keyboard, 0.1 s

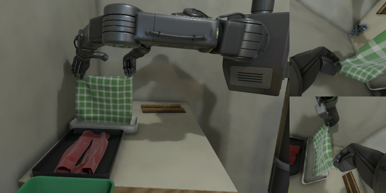R -61 120 885, -4 100 4, -76 -5 65, 0, tips 14 37 103, 17 48 106, 3 44 104, -11 41 103, -23 42 92. L -270 139 896, -31 95 9, 22 17 -96, 0, tips 13 -39 101, 17 -50 105, 4 -50 104, -11 -46 102, -24 -47 92. Base. Camera 373, 1 24 97, 100 -2 0

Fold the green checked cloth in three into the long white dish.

-
